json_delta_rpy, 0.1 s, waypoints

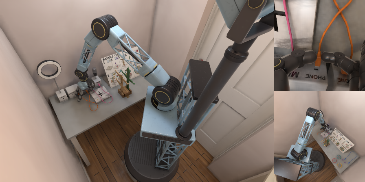R 712 -209 838, 3 -5 -100, 62 78 -2, 7, tips 0 -17 157, 30 103 174, 0 13 159, -30 98 176. Camera 182 620 1902, 6 -66 -74, -98 -16 7

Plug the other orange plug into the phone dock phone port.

{"arm": {"position": {"x": 4.6, "y": -4.8, "z": -1.9}, "rotation": {"roll": -0.2, "pitch": -0.4, "yaw": -1.1}, "grip": 0.00, "thumb": {"thumb_x": 0.0, "thumb_y": 11.3, "thumb_z": -6.1}, "index": {"index_x": 0.0, "index_y": 5.8, "index_z": -3.7}, "middle": {"middle_x": 0.0, "middle_y": -18.2, "middle_z": -11.7}, "ring": {"ring_x": 0.0, "ring_y": -0.1, "ring_z": 0.1}}}
